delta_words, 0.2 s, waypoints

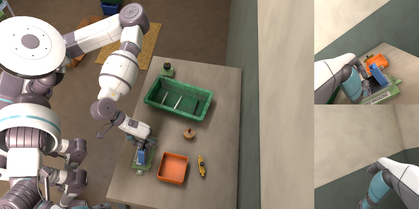R -118 794 221, 83 53 17, 40 -35 -85, 119, tips 21 -14 152, 30 130 154, 6 130 155. L -49 1051 627, 23 97 -4, -96 23 15, 0, tips 24 -45 133, 27 -70 136, 9 -56 79. Base. Camera 1122, 0 78 63, 100 0 0

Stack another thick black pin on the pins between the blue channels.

R right 0 L right 0 open 1t500502500i500499500m500500500 B500500500
